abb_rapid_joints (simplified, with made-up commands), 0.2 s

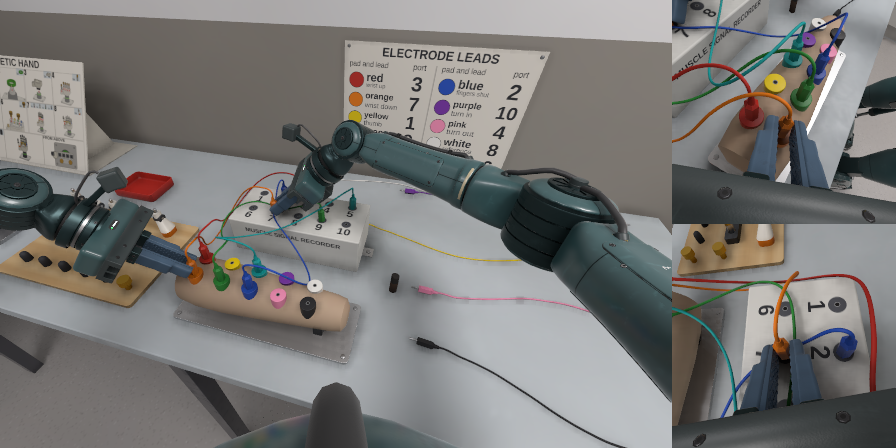R joints 79 5 -83 52 110 -53 -49, 589 116 103, 8 71 -70, 99 -10 1, 13. L joints 98 75 -112 105 138 -55 -78, 420 236 120, 6 -76 -65, -100 -8 0, 13. Torso joints 327. Base. Head 0 42. Camera 110 -1 482, 74 0 -67, 0 -100 0
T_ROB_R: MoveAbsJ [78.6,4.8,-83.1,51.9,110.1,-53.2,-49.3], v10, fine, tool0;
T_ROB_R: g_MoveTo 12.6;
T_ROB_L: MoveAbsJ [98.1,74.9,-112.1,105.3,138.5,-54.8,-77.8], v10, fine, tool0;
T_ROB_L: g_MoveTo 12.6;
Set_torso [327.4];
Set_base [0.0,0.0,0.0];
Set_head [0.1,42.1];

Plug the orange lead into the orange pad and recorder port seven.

T_ROB_R: MoveAbsJ [78.4,3.7,-84.1,50.1,109.2,-54.1,-49.0], v50, fine, tool0;
T_ROB_R: g_MoveTo 0.0;
T_ROB_L: MoveAbsJ [98.3,74.8,-111.9,104.9,139.0,-55.8,-77.7], v10, fine, tool0;
T_ROB_L: g_MoveTo 0.0;
Set_torso [326.5];
Set_base [0.0,-0.1,0.0];
